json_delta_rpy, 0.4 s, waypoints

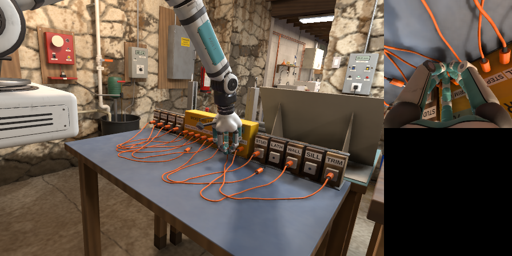R 705 -80 797, 25 0 -97, 97 4 25, 5, tips 0 -15 147, 9 -8 145, 8 3 143, -8 3 143, -7 -7 144. Base. Camera 4 -519 1074, 72 65 -24, 68 -74 6

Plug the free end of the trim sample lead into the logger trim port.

{"arm": {"position": {"x": 14.4, "y": 1.6, "z": 8.7}, "rotation": {"roll": -0.5, "pitch": -1.5, "yaw": 0.5}, "grip": 0.00, "thumb": {"thumb_x": 0.0, "thumb_y": 4.9, "thumb_z": -2.9}, "index": {"index_x": -1.0, "index_y": 5.7, "index_z": -1.0}, "middle": {"middle_x": -4.0, "middle_y": 2.8, "middle_z": -0.1}, "ring": {"ring_x": 2.8, "ring_y": 3.7, "ring_z": 0.9}, "little": {"little_x": 0.0, "little_y": 4.7, "little_z": -0.9}}, "base": {"forward": -0.6, "left": -0.1, "turn_left": 0.0}}
